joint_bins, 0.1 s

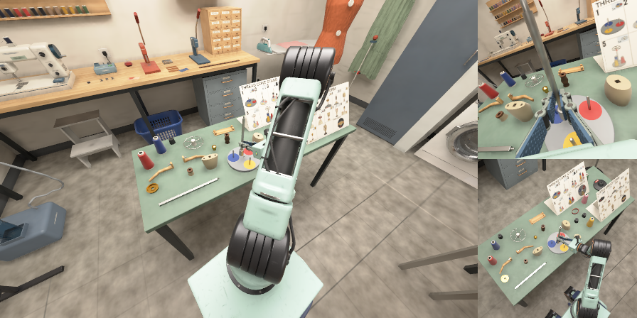R joints 57 44 -5 125 111 65 18, 467 -315 135, 92 5 -40, 2 -100 -8, 12. Torso joints 350. Base. Camera -17 87 705, 53 -41 -74, -61 -79 0

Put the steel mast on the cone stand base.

128 129 128 129 132 129 122 0 128 128 128 128
